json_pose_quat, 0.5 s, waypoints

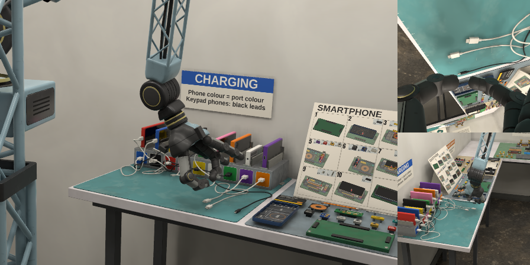R 491 -428 70, -2 -53 -85, 84 -47 27, 14, tips 0 -20 158, 30 125 157, 0 18 160, -30 125 157. Camera -938 -542 495, 97 10 -20, 12 -99 5
{"arm": {"position": [0.491, -0.428, 0.070], "rotation": [0.236, 0.845, 0.459, -0.139], "gripper": 0.014, "thumb": [0.000, -0.020, 0.158], "index": [0.030, 0.125, 0.157], "middle": [0.000, 0.018, 0.160], "ring": [-0.030, 0.125, 0.157]}}

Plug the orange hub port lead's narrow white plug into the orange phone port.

{"arm": {"position": [0.493, -0.430, 0.064], "rotation": [0.148, 0.973, 0.123, -0.127], "thumb": [0.000, -0.021, 0.158], "index": [0.030, 0.125, 0.156], "ring": [-0.030, 0.124, 0.157]}}
